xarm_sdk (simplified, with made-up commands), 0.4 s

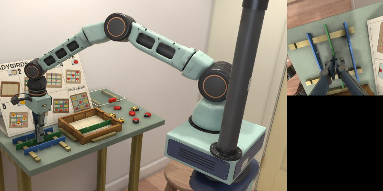R 632 219 33, 0 0 -100, 98 -18 0, 3. Camera -354 959 731, 52 -76 -38, -80 -59 8
arm.set_servo_cartesian([632.5, 219.4, 33.4, 179.7, 0.0, 79.6])
arm.set_gripper_position(20)

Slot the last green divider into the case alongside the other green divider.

arm.set_servo_cartesian([632.5, 219.3, 43.6, 179.7, 0.0, 79.6])
arm.set_gripper_position(0)
